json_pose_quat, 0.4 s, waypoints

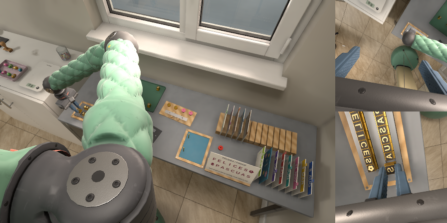R 619 260 823, -6 -19 -98, -95 31 0, 15. L 678 425 1416, 0 0 -100, 0 -100 0, 110. Base. Camera 46 -337 1783, 51 7 -85, 7 -100 -4
{"right": {"position": [0.619, 0.260, 0.823], "rotation": [0.082, 0.585, -0.805, 0.060], "gripper": 0.015}, "left": {"position": [0.678, 0.425, 1.416], "rotation": [0.000, 1.000, 0.000, -0.001], "gripper": 0.110}, "base": [0.000, 0.000, 0.000]}

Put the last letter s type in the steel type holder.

{"right": {"position": [0.619, 0.260, 0.811], "rotation": [0.082, 0.584, -0.806, 0.059], "gripper": 0.000}, "left": {"position": [0.678, 0.426, 1.416]}}
